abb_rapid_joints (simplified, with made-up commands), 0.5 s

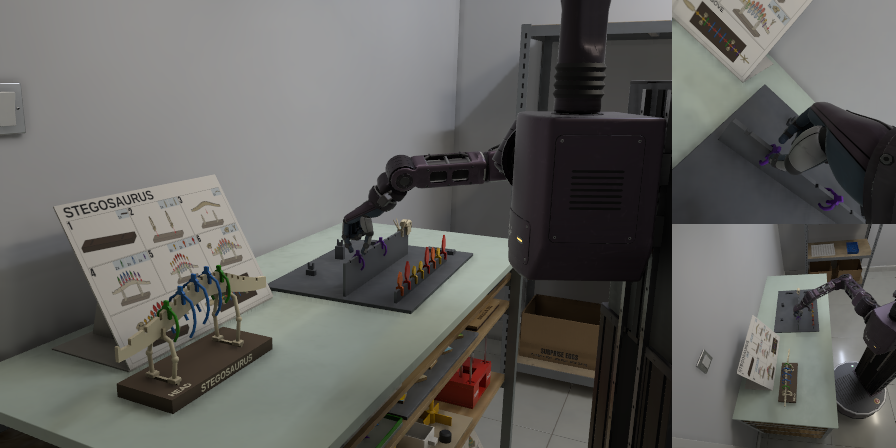R joints 117 111 -124 114 56 -55 38, 355 -488 100, 0 0 -100, 92 -40 0, 9, tips 13 24 104, 13 54 105, 6 36 62, -9 34 56, -18 33 50. Torso joints 666. Base. Camera 342 908 474, 4 -97 -22, -100 -4 0
MoveAbsJ [117.5,110.9,-124.3,113.9,56.3,-55.1,37.6], v10, fine, tool0;
g_MoveTo 8.7;
Set_thumb [12.8,24.0,104.4];
Set_index [12.6,54.5,104.9];
Set_middle [5.5,36.2,62.3];
Set_ring [-8.6,33.7,55.8];
Set_little [-18.2,32.9,50.3];
Set_torso [666.1];
Set_base [0.0,0.0,0.0];

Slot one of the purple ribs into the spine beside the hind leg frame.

MoveAbsJ [117.4,110.9,-124.4,113.9,56.2,-54.9,37.6], v10, fine, tool0;
g_MoveTo 2.2;
Set_thumb [12.8,29.0,104.4];
Set_index [13.6,51.5,104.9];
Set_ring [-8.5,33.6,54.9];
Set_little [-18.0,32.9,50.5];
Set_base [0.0,-0.2,0.0];
